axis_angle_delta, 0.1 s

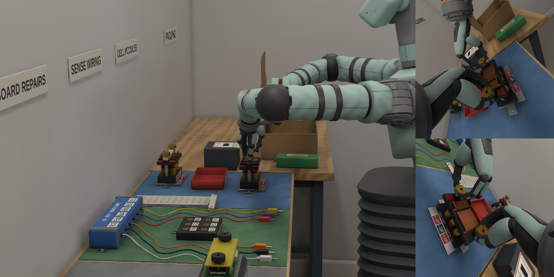R 542 -13 104, -1 -1 -100, 79 61 -1, 17, tips 14 26 104, 20 55 105, 5 55 104. L 516 91 104, 0 1 -100, -54 84 1, 17, tips 11 -26 103, 20 -56 105, 5 -55 104. Base. Camera -158 1972 588, 39 -90 -21, -92 -39 -2

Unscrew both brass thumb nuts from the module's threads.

right position: 0.2 -0.1 0.0; rotation: 0.02 0.00 1.00 26.2; gripper: 0.2; thumb: 0.0 1.6 -0.6; index: -0.1 -0.9 -0.3; middle: 0.0 -0.8 -0.3
left position: 0.0 -0.1 0.0; rotation: -0.01 -0.01 1.00 25.7; gripper: 0.2; thumb: 0.4 -1.5 -0.5; index: -0.2 1.0 -0.3; middle: 0.0 0.7 -0.2
base: 0.0 0.0 0.0
